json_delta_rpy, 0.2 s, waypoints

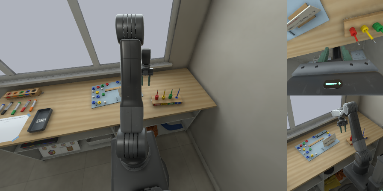R 519 -156 183, -42 9 -91, -23 -97 1, 42. Base. Head -11 49. Camera -91 -16 764, 64 -13 -75, -20 -98 0

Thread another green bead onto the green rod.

{"arm": {"position": {"x": 15.2, "y": 49.6, "z": -9.7}, "rotation": {"roll": 0.2, "pitch": -0.1, "yaw": -0.3}}, "base": {"forward": 0.1, "left": -0.1, "turn_left": 0.0}, "head": {"pan": 0.2, "tilt": -0.1}}
